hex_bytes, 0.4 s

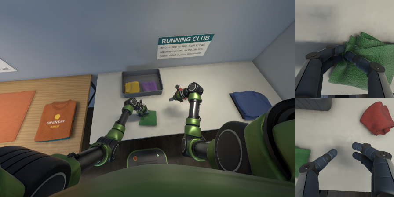R 224 822 449, -4 95 31, 96 -5 27, 32, tips 0 -25 146, 12 24 146, -12 24 146. L -44 957 368, 4 100 0, 100 -4 4, 0, tips 0 8 141, 12 -9 144, -12 -9 144. Base. Camera 1775, 0 87 48, 100 0 0

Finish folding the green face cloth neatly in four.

800800800800800800BE280080080080080080080080080080383180286E8017FEFFF8007807B880086B7C380086C7C5800800800
